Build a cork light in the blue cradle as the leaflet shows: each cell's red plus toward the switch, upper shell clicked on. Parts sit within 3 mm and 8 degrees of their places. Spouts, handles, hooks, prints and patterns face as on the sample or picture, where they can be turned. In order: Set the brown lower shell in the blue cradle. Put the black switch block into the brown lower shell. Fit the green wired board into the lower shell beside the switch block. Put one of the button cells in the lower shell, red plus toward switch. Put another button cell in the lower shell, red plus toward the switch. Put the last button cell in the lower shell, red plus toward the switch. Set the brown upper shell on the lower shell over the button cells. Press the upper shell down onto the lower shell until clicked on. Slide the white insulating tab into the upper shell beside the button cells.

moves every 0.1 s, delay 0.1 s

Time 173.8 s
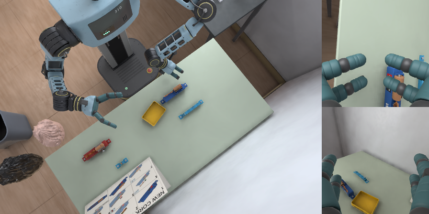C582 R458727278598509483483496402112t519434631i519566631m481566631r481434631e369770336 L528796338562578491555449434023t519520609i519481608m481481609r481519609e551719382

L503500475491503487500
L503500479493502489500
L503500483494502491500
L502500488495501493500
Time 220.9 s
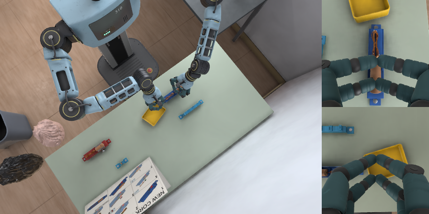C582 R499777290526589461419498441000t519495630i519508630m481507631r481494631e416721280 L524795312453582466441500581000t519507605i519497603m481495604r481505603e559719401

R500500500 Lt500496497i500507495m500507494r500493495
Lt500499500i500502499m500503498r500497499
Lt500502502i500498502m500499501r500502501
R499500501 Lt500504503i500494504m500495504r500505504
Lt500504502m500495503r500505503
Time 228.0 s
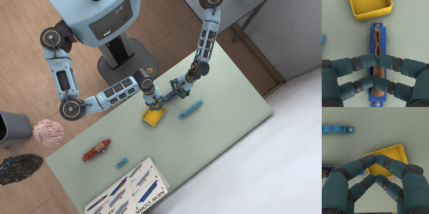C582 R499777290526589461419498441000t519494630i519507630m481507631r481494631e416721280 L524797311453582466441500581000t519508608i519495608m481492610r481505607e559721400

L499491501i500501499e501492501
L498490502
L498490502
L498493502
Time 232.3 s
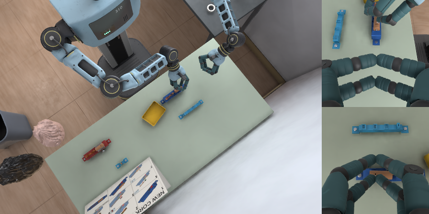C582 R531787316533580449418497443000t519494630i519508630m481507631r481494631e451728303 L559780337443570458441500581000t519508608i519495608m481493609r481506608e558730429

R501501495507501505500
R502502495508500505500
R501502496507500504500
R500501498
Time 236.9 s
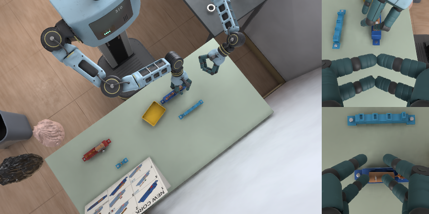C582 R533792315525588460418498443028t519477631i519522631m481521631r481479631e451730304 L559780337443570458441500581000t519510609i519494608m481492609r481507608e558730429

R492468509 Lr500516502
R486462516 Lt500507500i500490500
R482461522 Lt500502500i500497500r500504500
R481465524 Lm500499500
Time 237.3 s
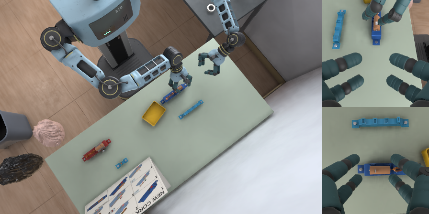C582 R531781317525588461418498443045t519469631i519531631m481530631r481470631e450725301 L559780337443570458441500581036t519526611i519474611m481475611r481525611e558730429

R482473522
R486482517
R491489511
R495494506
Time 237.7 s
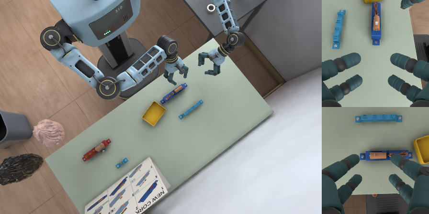C582 R525771325525588460418498443045t519469631i519531631m481530631r481470631e450722300 L559780337443570458441500581036t519526611i519474611m481474611r481526611e558730429

hold
hold
hold
hold
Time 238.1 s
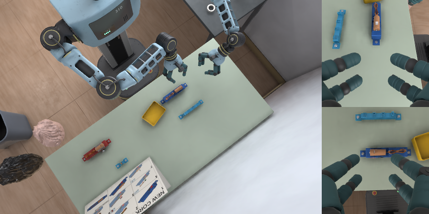C582 R524770327525588460418498443045t519469631i519531631m481530631r481470631e451721300 L559780337443570458441500581036t519526611i519474611m481474611r481526611e558730429

hold
hold
hold
hold
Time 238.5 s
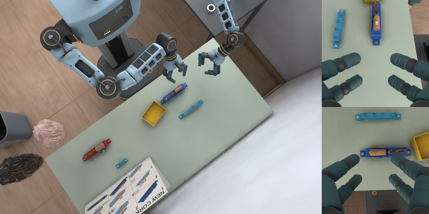C582 R524770327525588460418498443045t519469631i519531631m481530631r481470631e451721300 L559780337443570458441500581036t519526611i519474611m481474611r481526611e558730429

hold
hold
hold
hold
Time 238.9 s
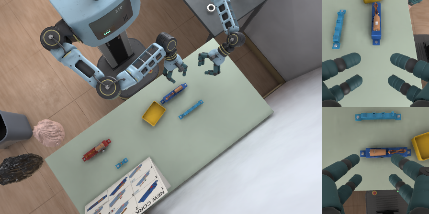C582 R524770327525588460418498443045t519469631i519531631m481530631r481470631e451721300 L559780337443570458441500581036t519526611i519474611m481474611r481526611e558730429

done
